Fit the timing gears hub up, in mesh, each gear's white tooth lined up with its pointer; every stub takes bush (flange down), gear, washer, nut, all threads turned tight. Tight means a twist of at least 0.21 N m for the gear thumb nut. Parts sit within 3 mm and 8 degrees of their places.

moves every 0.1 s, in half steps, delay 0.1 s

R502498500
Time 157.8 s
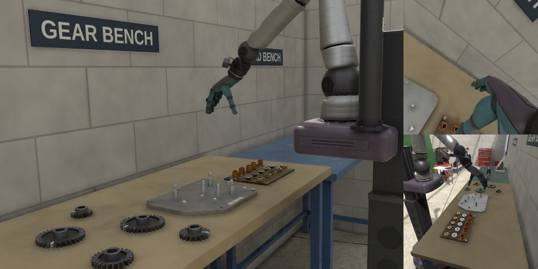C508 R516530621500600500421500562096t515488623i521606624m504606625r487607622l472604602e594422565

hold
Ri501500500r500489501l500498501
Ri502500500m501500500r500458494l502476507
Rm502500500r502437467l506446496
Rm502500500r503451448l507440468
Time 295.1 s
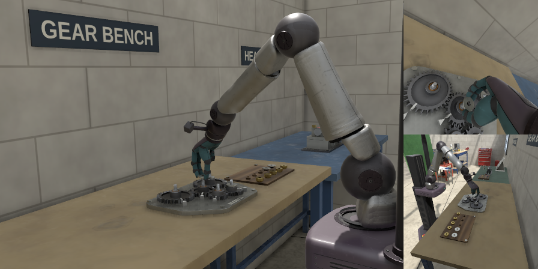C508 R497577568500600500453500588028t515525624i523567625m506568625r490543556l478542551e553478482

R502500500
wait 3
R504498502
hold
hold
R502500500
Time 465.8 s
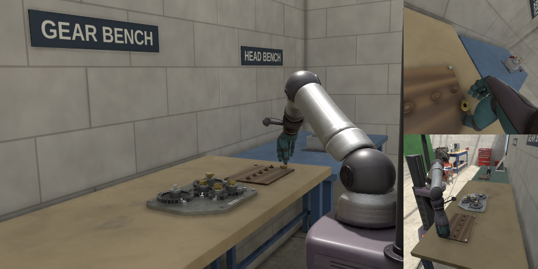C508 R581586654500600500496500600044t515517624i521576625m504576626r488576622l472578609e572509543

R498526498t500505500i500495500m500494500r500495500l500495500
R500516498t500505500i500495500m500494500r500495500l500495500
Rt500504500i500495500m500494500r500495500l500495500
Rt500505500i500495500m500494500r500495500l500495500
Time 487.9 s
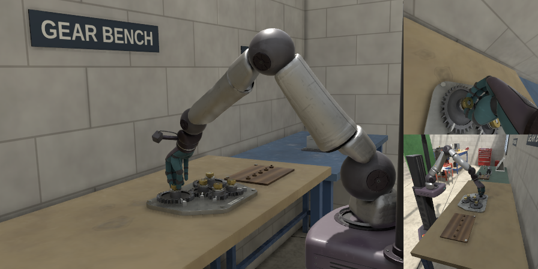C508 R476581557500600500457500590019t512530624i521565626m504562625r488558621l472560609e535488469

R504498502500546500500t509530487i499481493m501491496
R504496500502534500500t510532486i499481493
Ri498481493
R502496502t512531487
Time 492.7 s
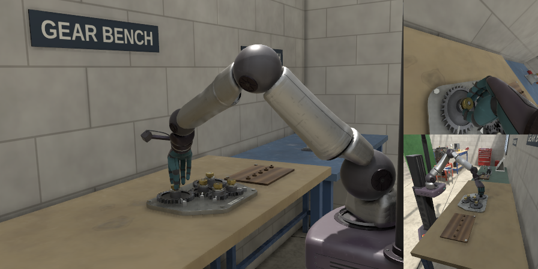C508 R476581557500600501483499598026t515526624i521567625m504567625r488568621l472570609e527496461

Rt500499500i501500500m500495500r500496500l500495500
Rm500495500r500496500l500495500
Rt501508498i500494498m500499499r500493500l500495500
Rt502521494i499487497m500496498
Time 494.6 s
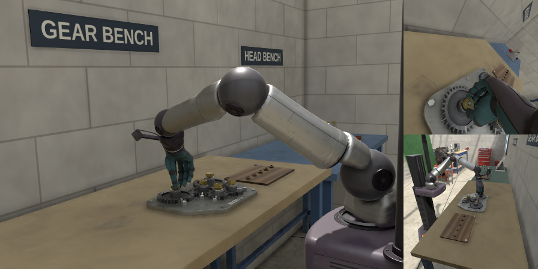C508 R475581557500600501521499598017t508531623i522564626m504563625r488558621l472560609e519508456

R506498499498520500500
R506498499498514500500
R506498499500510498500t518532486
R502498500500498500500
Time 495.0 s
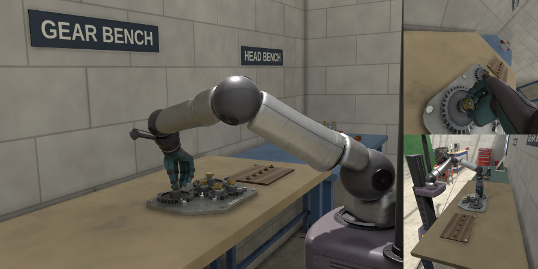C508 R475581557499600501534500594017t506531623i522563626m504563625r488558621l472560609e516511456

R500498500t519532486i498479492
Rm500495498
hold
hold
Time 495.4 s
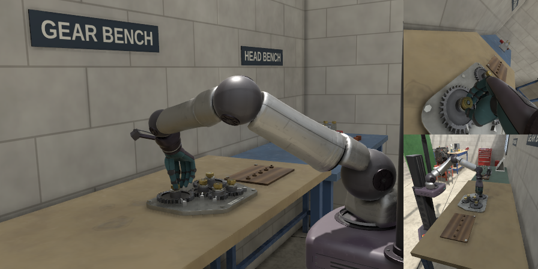C508 R476581557500600501534499594016t510531623i521565626m504559624r488558621l472560609e516511456

R496496502500496502500t511520494i500486496m500497499
R494496503498490500500t502503500i500497500m500499500
R494496503498482500500t500498500i500502500m500502500r500502500l500502500
R492496503500474500500t500497500i499504500m500504500r500504500l500504500
R492496503500466502500t502493499i500507499m500508499r500512500l500509500
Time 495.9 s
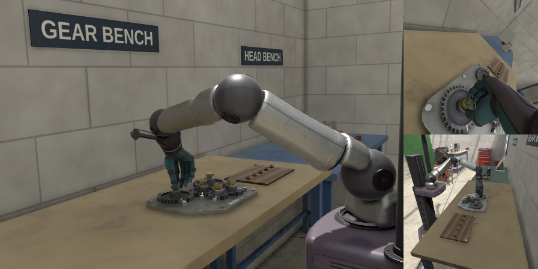C508 R476581557500600500530500596019t508529624i521566626m503560625r488559621l472560609e517510457

R494496501500458502500t505492500i500507499m501511500r500511500l500510500
R498498500500454502500t506494500i500503499m501510500r500509500l500510500
R502498500500452500500t504498501m501505501
R502498500500456500500t502501501m500500501
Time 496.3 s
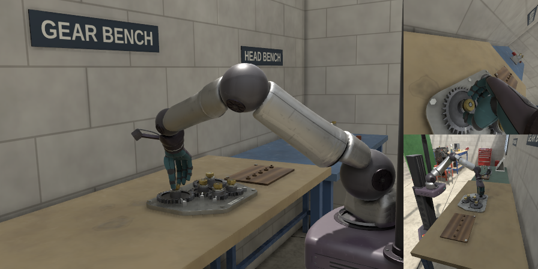C508 R474581557500600500508500600037t513521623i521573625m504572625r488571621l472572609e521504457

R502498500500462500500
R502498500500474500500i500499500
Rm500499500
hold
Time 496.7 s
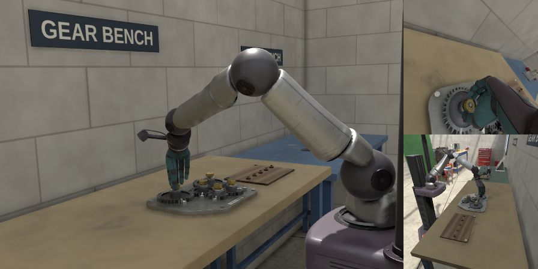C508 R474581557500600500485500599036t515521624i520572625m504572626r488572621l472574609e526497461

hold
hold
R506500499t500505500i501497501m500495500r500495500l501495500
R510502497
Rt500505500i500496500m500494500r500495500l500495500
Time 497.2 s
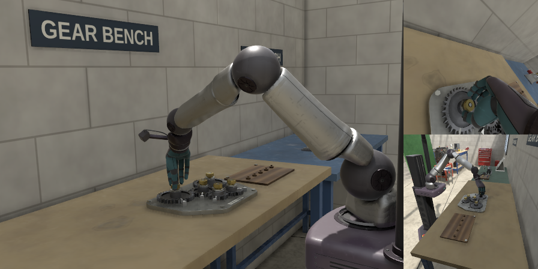C508 R475581557500600500483500599031t515524625i521570626m504569626r488570622l472572609e527496461

Rt500505500i500493500m500494500r500495500l500495500
Rt500505500m500494500r500495500l500495500
Rt500499500i500497500m500499500r500495500l500495500
R504498500500510500500t501513496i499494498m500496498r500495500l500495500
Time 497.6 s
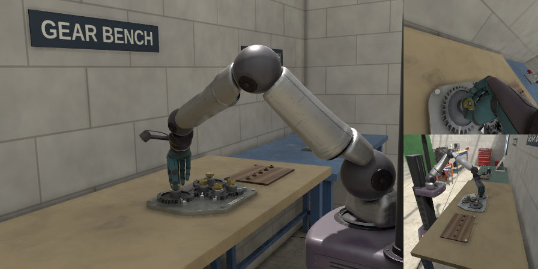C508 R475581557500600500483500599023t515527625i521566626m504564626r488563622l472565609e527496461

R504500500500520502500t502526490i499487495m501493496
R504498500500532500500t504535485i499482493m501490495
R504498502500540500500t503530488i499483494
R504498503500546500500t502526490i499485495m500489496
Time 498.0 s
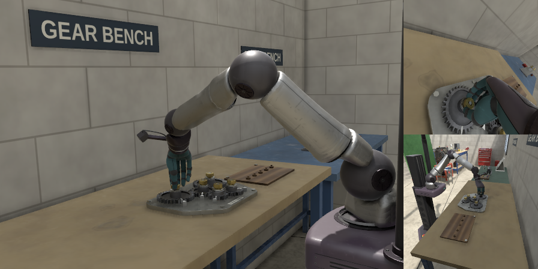C508 R475581557500600500495500600020t515531624i521565625m504565625r488559622l472561609e525499459

R504498503500548500500t503522493i499487496m500490497
R504498502500550500500t505526490i499485495m500489496
R506498501500546500500t507529488i499484494m501488495
R506498501500534500500t509532486i498483494m501487495
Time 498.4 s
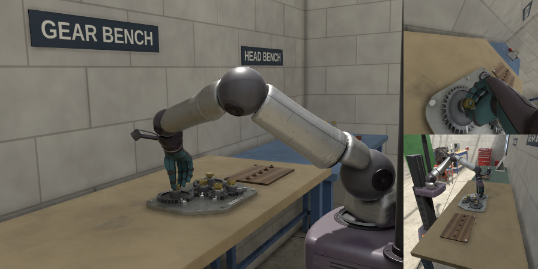C508 R475581557499600500522500598019t511531624i522564625m504565626r488559622l472561609e519507456

Ri498483494
Rt512532486
hold
hold
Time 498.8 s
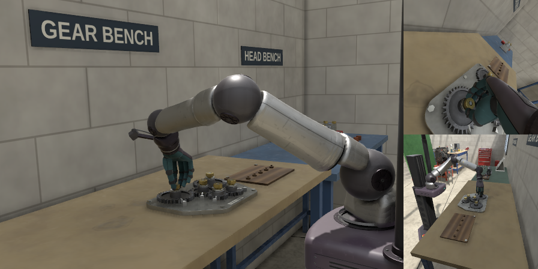C508 R475581557499600501532500595018t510531623i522563625m504566626r488559622l472561609e517511457

R508498501500512500500t513532486
R508498501500520500500e484524504
R508498501498528500500t514532486
R508498501498528500500
R508498501498522500500t515532486m500486494
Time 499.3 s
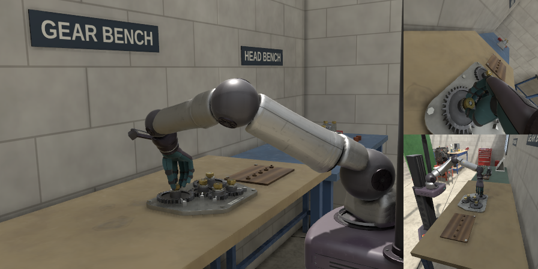C508 R475581557499600501539500592018t510531623i523563625m504566626r488559622l472561609e515513457

hold
Rt517533485
hold
hold
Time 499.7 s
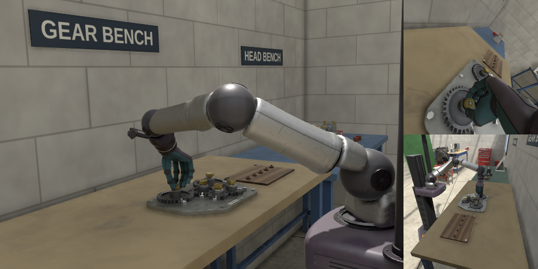C508 R475581557499600500547500588018t510531623i523563625m504566626r488559622l472561609e514515458

R508496501t509517494i498491497m500493497
R508492501t499500500i500499500m500499500
R508476501t499498500i500502500m500502500r500502500l500502500
R508456499t499497500i500504500m500504500r500505500l500505500
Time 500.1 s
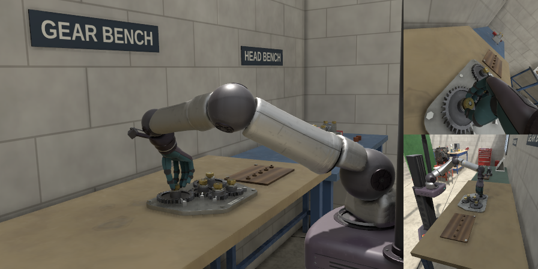C508 R475581557499600500547500588022t510529624i523564626m504566626r488559622l472561609e514515458

R513430494t501490500i499510500m500510500r500514500l499514500
R520416485t503488500i499511500m500509499l500515500
R541406471t504492500i499507500r500511500l500511500
R557406459
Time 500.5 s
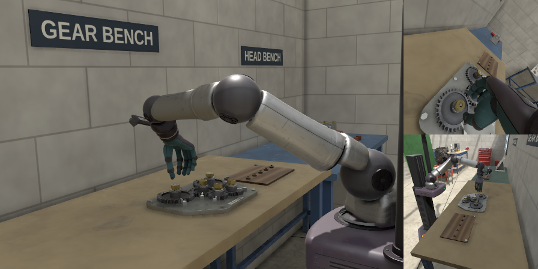C508 R477570556499600500548500588042t512519624i522575625m504575625r488573622l472576610e516511457

R565418454i499500500
R559434459e547460454
R545454468t501500501
R532470480
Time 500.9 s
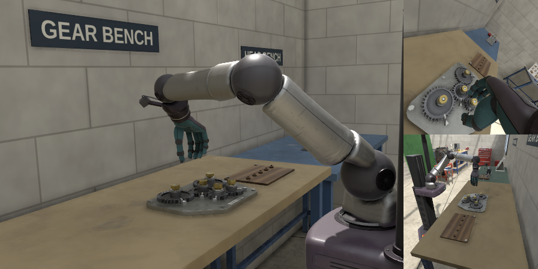C508 R487557548499600500548500588044t514517624i521576625m504577625r488577622l472579610e525501450

R519484490
hold
hold
hold
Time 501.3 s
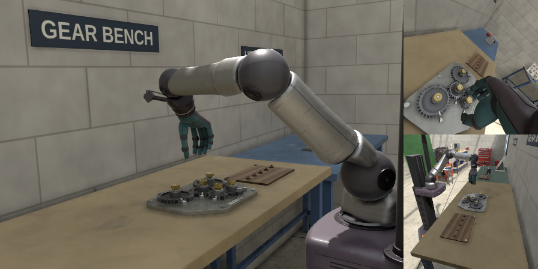C508 R490554547499600500548500588044t515517625i521576625m504577625r488577622l472579610e528499447

R502498500
hold
hold
hold
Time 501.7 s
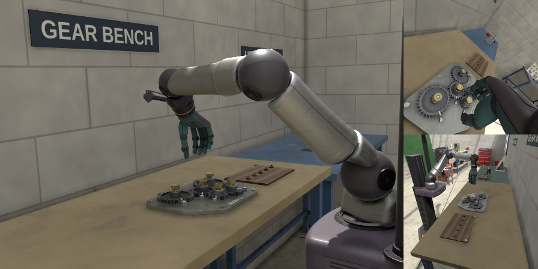C508 R490554546499600500548500588044t515517625i521576625m504577625r488577622l472579610e528499447

hold
hold
hold
hold
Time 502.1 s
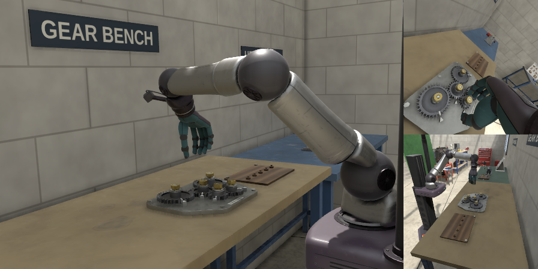C508 R490554546499600500548500588044t515517625i521576625m504577625r488577622l472579610e528499447

done
